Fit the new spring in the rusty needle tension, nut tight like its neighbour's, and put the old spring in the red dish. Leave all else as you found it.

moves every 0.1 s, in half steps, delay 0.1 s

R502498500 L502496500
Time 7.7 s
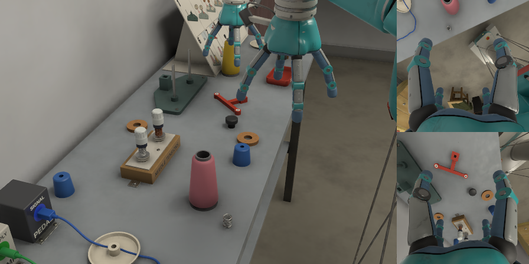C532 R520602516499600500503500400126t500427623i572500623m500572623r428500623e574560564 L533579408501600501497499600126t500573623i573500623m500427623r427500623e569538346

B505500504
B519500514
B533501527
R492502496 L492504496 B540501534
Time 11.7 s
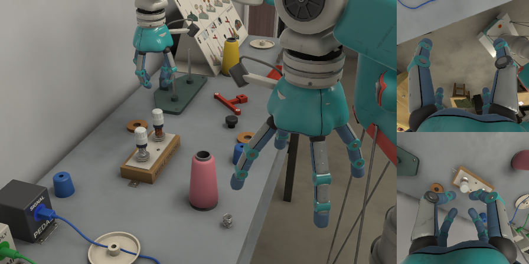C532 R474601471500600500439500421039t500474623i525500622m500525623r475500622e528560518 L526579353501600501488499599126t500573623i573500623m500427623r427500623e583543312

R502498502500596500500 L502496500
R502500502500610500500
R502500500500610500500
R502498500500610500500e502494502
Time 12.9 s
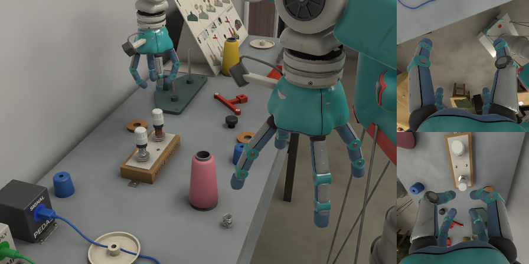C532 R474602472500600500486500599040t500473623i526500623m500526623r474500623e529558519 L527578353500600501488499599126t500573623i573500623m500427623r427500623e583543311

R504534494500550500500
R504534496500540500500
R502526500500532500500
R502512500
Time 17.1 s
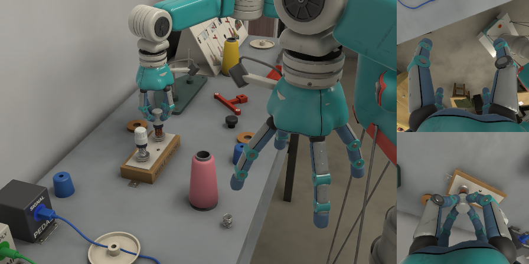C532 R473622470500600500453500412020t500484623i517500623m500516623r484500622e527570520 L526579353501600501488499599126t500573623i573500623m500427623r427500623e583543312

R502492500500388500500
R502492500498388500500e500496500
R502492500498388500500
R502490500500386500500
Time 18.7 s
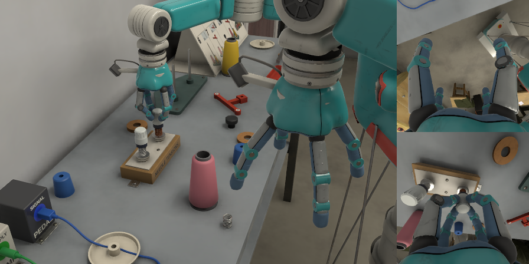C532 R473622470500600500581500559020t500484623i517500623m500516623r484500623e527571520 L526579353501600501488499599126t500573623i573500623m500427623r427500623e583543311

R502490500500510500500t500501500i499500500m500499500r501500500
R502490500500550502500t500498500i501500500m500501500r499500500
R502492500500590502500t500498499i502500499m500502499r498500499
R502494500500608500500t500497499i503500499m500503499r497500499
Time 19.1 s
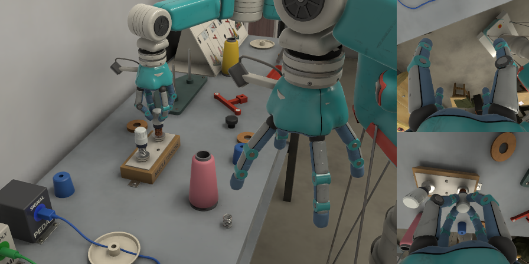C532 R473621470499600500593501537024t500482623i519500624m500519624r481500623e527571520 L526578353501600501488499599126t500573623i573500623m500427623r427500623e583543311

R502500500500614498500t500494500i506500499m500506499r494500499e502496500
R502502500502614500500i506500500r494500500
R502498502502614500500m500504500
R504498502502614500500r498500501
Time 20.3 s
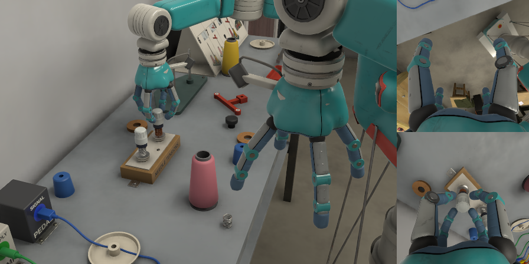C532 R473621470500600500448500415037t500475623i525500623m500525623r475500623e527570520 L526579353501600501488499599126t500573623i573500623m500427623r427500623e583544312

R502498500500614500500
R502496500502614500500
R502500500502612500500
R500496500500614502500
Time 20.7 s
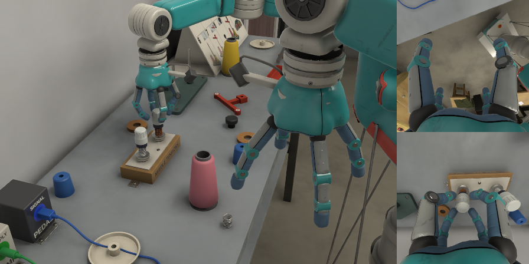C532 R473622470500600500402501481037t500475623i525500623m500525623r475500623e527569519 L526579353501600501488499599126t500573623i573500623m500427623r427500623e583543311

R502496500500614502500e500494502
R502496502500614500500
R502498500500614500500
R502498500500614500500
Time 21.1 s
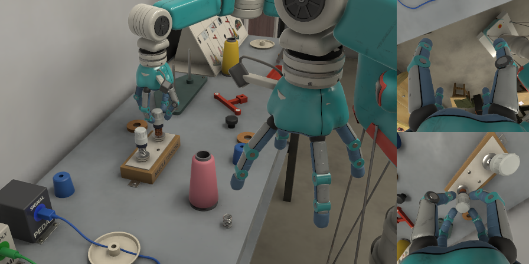C532 R473621470500600500420500560037t500475623i525500623m500525623r475500623e527568520 L526579353501600501488499599126t500573623i573500623m500427623r427500623e583543312

R502498502502614500500e502494500
R502496500502614500500
R502496500500614502500
R502496500500614502500e498494498
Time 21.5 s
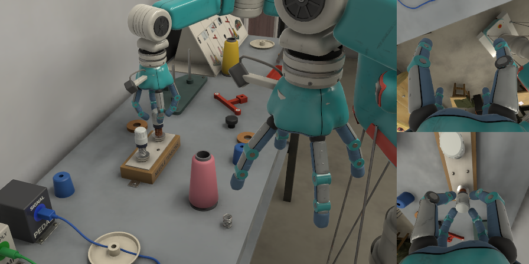C532 R473622470500600500491500600037t500475623i525500623m500525623r475500623e527567520 L526579353501600501488499599126t500573623i573500623m500427623r427500623e583544312

R502498502500606500500
R502496500500566500500
R502500500500526500500
hold
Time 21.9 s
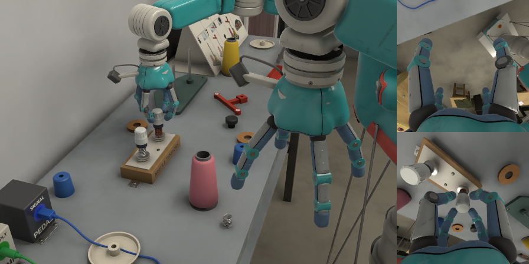C532 R473622471500600500550500587037t500475623i525500623m500525623r475500623e527567520 L526579353501600501488499599126t500573623i573500623m500427623r427500623e583543311

hold
R502496500500498500500t500503500i496500500m500497500r505500500
R502496500500496500500t500504500m500496500
Rt500504500i496500500r505500499
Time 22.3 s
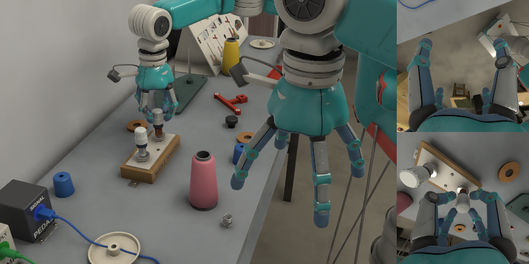C532 R473622470500600500550500586034t500476623i524500623m500524623r477500623e527567519 L526579353501600501488499599126t500573623i573500623m500427623r427500623e583543311

R502496500500496500500t500504500i495500500m500496500r506500499
R502496500500494500500t500504500m500496500r505500500
R502498500500484500500t500504500i495500500m500496500
R502498500500448500500t500504500i495500500m500496500r499500500
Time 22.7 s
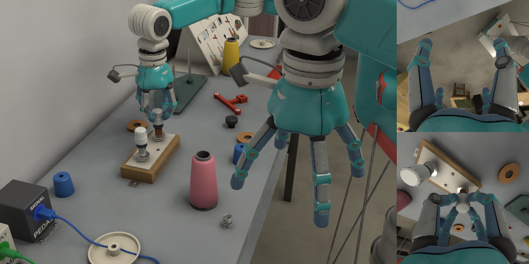C532 R473622470500600500546500589025t500481623i519500623m500519623r482500623e527567519 L526578353500600501488499599126t500573623i573500623m500427623r427500623e583543311

R502498502500410500500t500501500i498500499m500499500r502500499e498500498
R502498502500392500500t500507496i489500494m500490495r513500494
R502498500500388500500t500512493i481500489m500482490r521500489
R502496500498388500500t500514493i480500489m500480489r522500488
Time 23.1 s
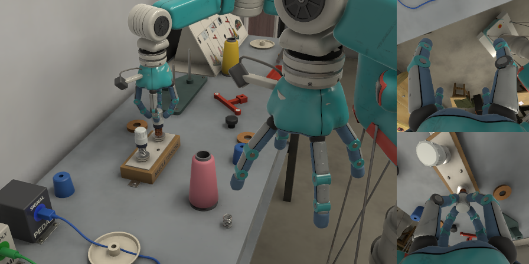C532 R473622470500600500483500599022t500483623i518500623m500518623r483500623e527568519 L526579353501600501488499599126t500573623i573500623m500427623r427500623e583543311

R502496500498388500500t500511494i483500491m500484491r518500490
R502496500500386500500t500512494i481500490m500482490r520500489e502498502
R502496500500386500500
R502494500498388500500t500514492i478500487m500479488r522500487
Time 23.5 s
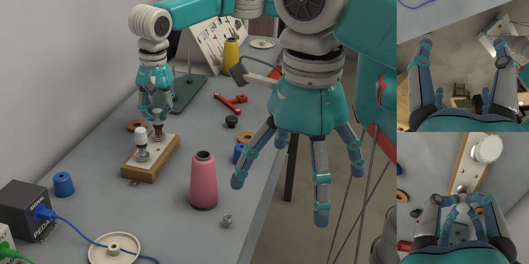C532 R473622471500600500416500554021t500483622i517500622m500517622r484500623e527568520 L526579353501600501488499599126t500573623i573500623m500427623r427500623e583543312

R502494500498388500500t500516491i476500486m500477487r525500485
R502494500500388500500e500500498
R502494500500386500500
R502494500500386500500
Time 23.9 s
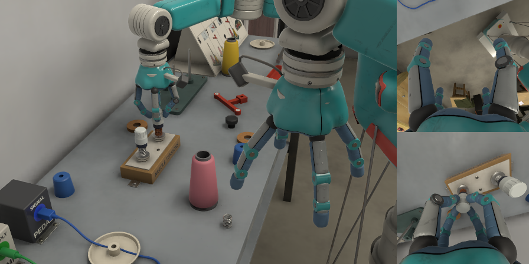C532 R473622471500600500403500475020t500483622i517500622m500517622r484500622e527569520 L526578353500600501488499599126t500573623i573500623m500427623r427500623e583543311

R502494500500386500500
R502494500500388500500e500500500
R502494500498386500500
R502494500498386498500
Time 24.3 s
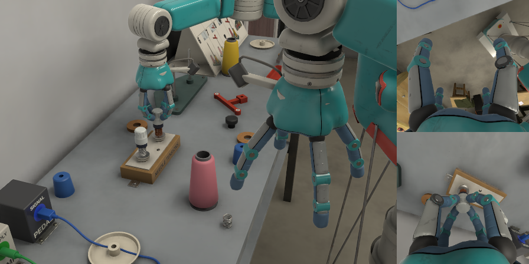C532 R473622471500600500453500412020t500483622i517500622m500517622r484500622e527570520 L526579353501600501488499599126t500573623i573500623m500427623r427500623e583543312

R502494500500386500500e500496498
R502494500500386500500
R502494500500386500500
R502494500500386500500
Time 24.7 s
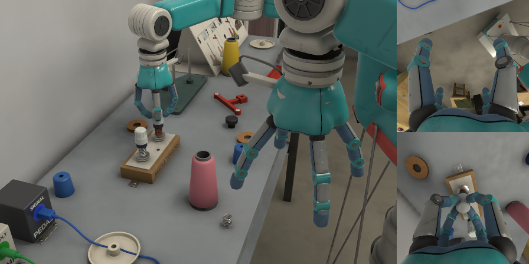C532 R473622470500600500534500406020t500483622i517500622m500517622r484500622e527570520 L526578353500600501488499599126t500573623i573500623m500427623r427500623e583543311

R502494500500386500500
R502494500498388500500e498498498
R502494500498388500500
R502492500500388500500
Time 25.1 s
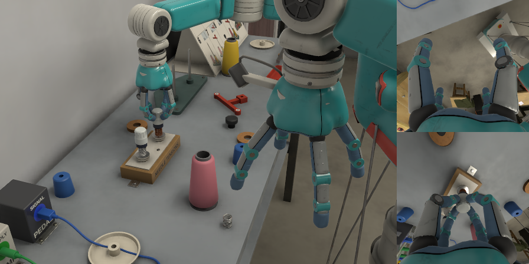C532 R473622470500600500592500462020t500484622i517500622m500517622r484500622e527571520 L526578353501600501488499599126t500573623i573500623m500427623r427500623e583543311

R502492500500386500500
R502492500500386500500
R502492502498394500500e500496502
R502494500500434500500
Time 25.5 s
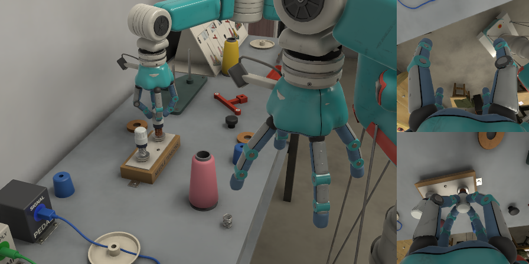C532 R473622470500600500591500542020t500484622i517500622m500517622r484500622e527571520 L526579353501600501488499599126t500573623i573500623m500427623r427500623e583543311

R502492500500474500500
hold
hold
R502494500500502502500t500512494i481500490m500482490r519500490
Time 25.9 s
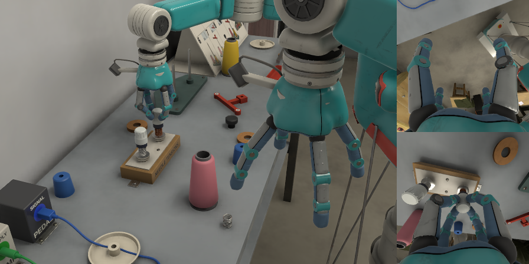C532 R473621470500600500580500560020t500484622i517500622m500517622r484500623e527571520 L526578353501600501488499599126t500573623i573500623m500427623r427500623e583543311

R502494500500512502500t500504498i493500497m500494497r507500497
R502494500500550500500t500499500i501500500m500501500r499500500
R502494500500590500500t500498500i502500500m500502500r498500500
R502494500502610500500t500497500i503500500m500503500r497500500
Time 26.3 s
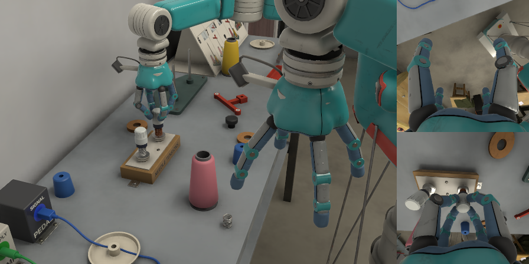C532 R473621470500600500596500528024t500482623i519500623m500519623r482500623e527571520 L526579353501600501488499599126t500573623i573500623m500427623r427500623e583543311

R502496502502612500500t500496500i503500500m500503500r497500500e500494498
R502500500500614500500t500497500i503500500
R502498500500616500500t500498500i503500500m500503500r496500500
R502500502502614500500t500498500
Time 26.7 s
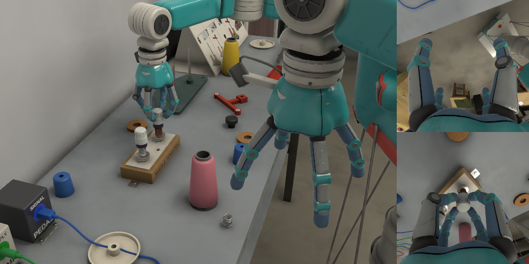C532 R473621470500600500585500448031t500478623i522500623m500522623r479500623e527571520 L526579353501600501488499599126t500573623i573500623m500427623r427500623e583543311

R502498500502612500500e502494500
R502498500500614500500i501500500
R502496500500614500500
R502498502502614500500
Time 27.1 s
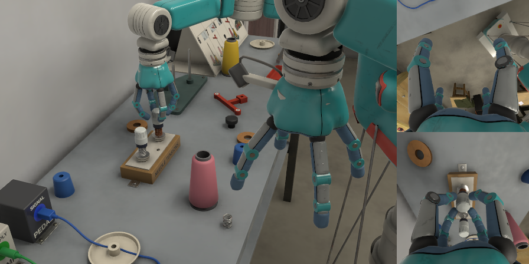C532 R473621470500600500520500402034t500476623i524500623m500523623r476500623e527570520 L526579353501600501488499599126t500573623i573500623m500427623r427500623e583543311

R502498500502614500500e502494500
R502498500500614502500
R502496500500614502500
R502498500500614500500
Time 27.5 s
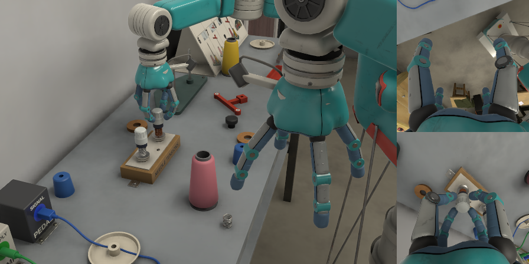C532 R473621470500600500440500420034t500476623i524500623m500523623r476500623e527569520 L526578353501600501488499599126t500573623i573500623m500427623r427500623e583543311

R502498500500614500500e500498500
R502498500500614500500
R502496500500614500500
R502496500500614500500e498494496
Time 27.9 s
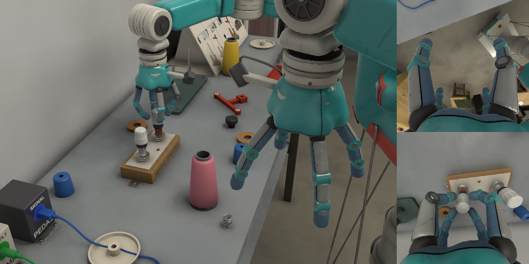C532 R473621470500600500400500491034t500476623i524500623m500523623r476500623e527569520 L526578353500600501488499599126t500573623i573500623m500427623r427500623e583543311

R502498500502612500500
R502496500502614500500
R502498502500614500500
R500496502500614502500e500494502
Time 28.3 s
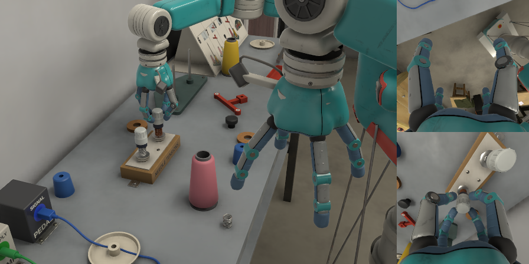C532 R473622470500600500427500568034t500476623i524500623m500523623r476500623e527569519 L526579353501600501488499599126t500573623i573500623m500427623r427500623e583543311

R502498500502614502500
R504496500500614500500
R502498500500614500500e500492498
R500498502500614500500
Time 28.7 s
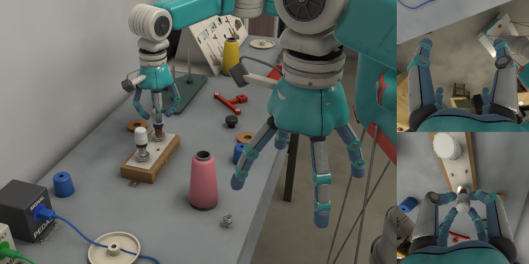C532 R473622471500600500502500600034t500476623i524500623m500523623r476500623e527567519 L526578353501600501488499599126t500573623i573500623m500427623r427500623e583543311

R502496500502604500500
R502498500500566500500
R502496500500526502500
hold
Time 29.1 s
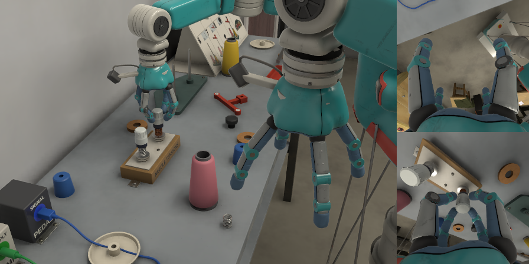C532 R473622470500600500550500587034t500476623i524500623m500523623r476500623e527567520 L526579353501600501488499599126t500573623i573500623m500427623r427500623e583543311

R502496500
Rt500503500i496500500m500497500r504500500
Ri495500500m500496500r505500500
R502498500500498500500t500504501r505500500
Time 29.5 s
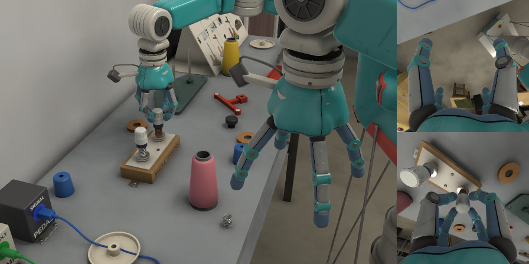C532 R473622470500600500550500587030t500479623i521500623m500522623r479500623e527567520 L526579353501600501488499599126t500573623i573500623m500427623r427500623e583543311

R502496500500496500500t500504501i495500500m500496501r505500500
R502496500500496500500t500504500i495500500m500496500r505500500
R502496500500494500500t500505500i497500500m500496500r501500500
R502498500500484500500t500504498i495500498m500495498r505500498
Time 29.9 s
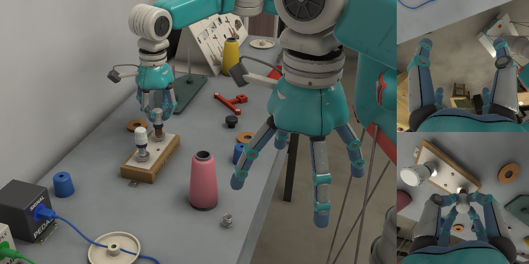C532 R473622470500600500547500588024t500482624i519500624m500519624r481500624e527567519 L526578353501600501488499599126t500573623i573500623m500427623r427500623e583543311

R502498500500448500500t500510495i485500492m500486493r515500492
R502498500500412500500t500516491i476500486m500477487r524500486
R502496500500392500500t500518490i474500484m500475485r526500484e500500500
R502496500498386500500i475500485
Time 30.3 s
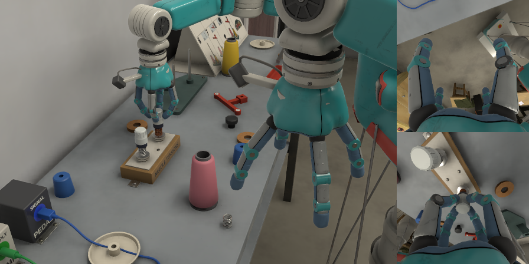C532 R473622470500600500493500600021t500483623i517500623m500517623r483500623e527567519 L526579353501600501488499599126t500573623i573500623m500427623r427500623e583543311

R502496500498386500500
R502494500500388500500
R502494500500388500500e498500496
R502494500500386500500
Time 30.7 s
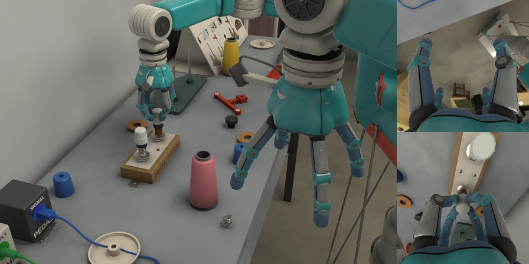C532 R473622470500600500422500562020t500483623i517500623m500517623r483500623e527568520 L526578353501600501488499599126t500573623i573500623m500427623r427500623e583543311

R502494500500386500500
R502494500500388500500
R502494500500388498500e500498496
R502494500498386498500
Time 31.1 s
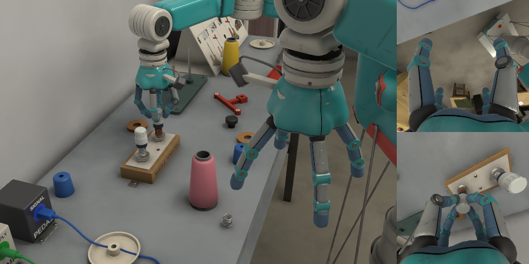C532 R473622470500600500401500485020t500483623i517500623m500517623r483500623e527569520 L526578353501600501488499599126t500573623i573500623m500427623r427500623e583543311

R502494500498386500500
R502494500498388500500
R502494500500386500500
R502494500500386500500e500496498
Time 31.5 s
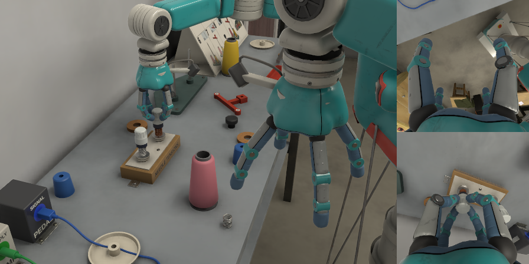C532 R473622471500600500444500417020t500483623i517500623m500517623r483500623e527570520 L526579353501600501488499599126t500573623i573500623m500427623r427500623e583543311

R502494500500386500500
R502494500500388500500
R502494500498388500500
R502494500498386500500
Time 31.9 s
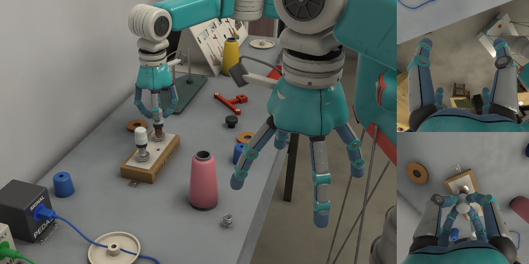C532 R473622471500600500524500403020t500483623i517500623m500517623r483500623e527570520 L526579353501600501488499599126t500573623i573500623m500427623r427500623e583543311

R502494500500386500500e500494498
R502492500500388500500
R502492500500386500500
R502492500498386500500
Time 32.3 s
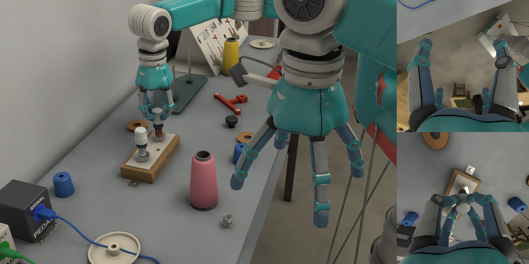C532 R473622470500600500588500453020t500483623i517500623m500517623r483500623e527570520 L526579353501600501488499599126t500573623i573500623m500427623r427500623e583543311

R502492500498386500500
R502492500500388500500
R502492500500388500500e502496500
R502492500500394500500e500496498
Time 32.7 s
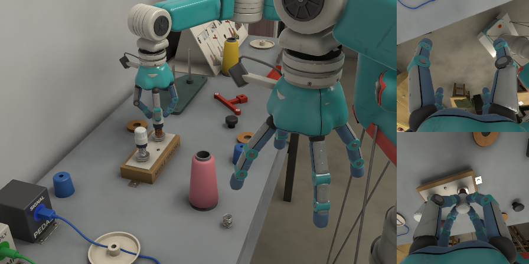C532 R473622470500600500594500533020t500483623i517500623m500517623r483500623e527571520 L526579353501600501488499599126t500573623i573500623m500427623r427500623e583543311

R502492500500432500500e502496500
hold
hold
hold
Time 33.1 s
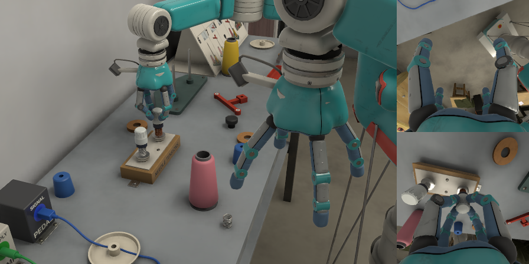C532 R473622470500600500580500560020t500483623i517500623m500517623r483500623e527571519 L526579353501600501488499599126t500573623i573500623m500427623r427500623e583543311

R502492500500502500500t500513493i481500489m500481490r519500490
R502492500500512500500t500505498i493500497m500493497r507500497
R502492500500550502500t500499500i501500500m500501500r499500500
R502494500500588502500t500498500i502500500m500502500r498500500
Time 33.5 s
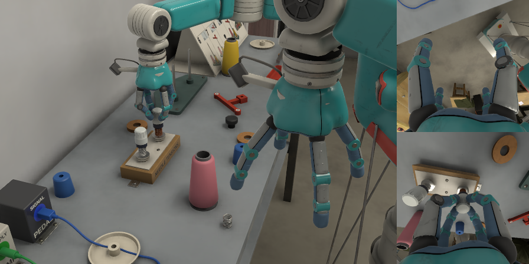C532 R473621470500600500589500546023t500482623i518500623m500518623r482500623e527571520 L526579353501600501488499599126t500573623i573500623m500427623r427500623e583543311

R502494500500608500500t500497500i503500500m500503500r497500500
R502498500500614500500t500496499i503500499m500503499r496500499e500496500
R504500500502614500500t500496500i504500500m500504500r496500500
R502498502502614500500t500497500
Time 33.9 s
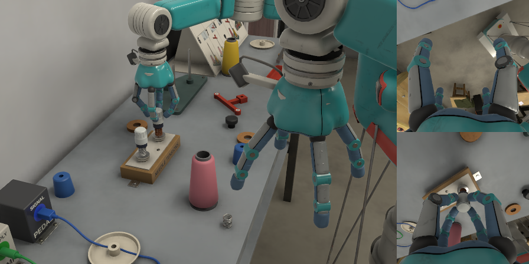C532 R473621470500600500595500467030t500478623i521500623m500522623r478500623e527570520 L526579353501600501488499599126t500573623i573500623m500427623r427500623e583543311

R502496500500614500500r498500500
R502500500500614500500t500499500e502496502
R502498500500614500500t500499500i501500500r499500500
R502496500502614500500
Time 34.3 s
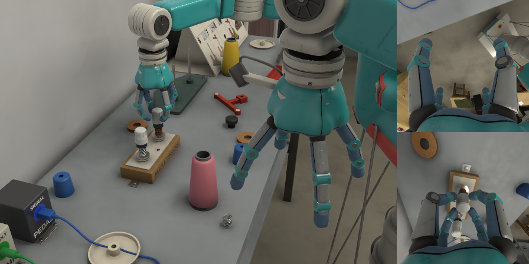C532 R473621470500600500539500408034t500477623i523500623m500524623r477500623e527570520 L526579353501600501488499599126t500573623i573500623m500427623r427500623e583544312

R502496500500614500500
R502498500500614500500e502496502
R502498502502614500500
R502498500502614500500
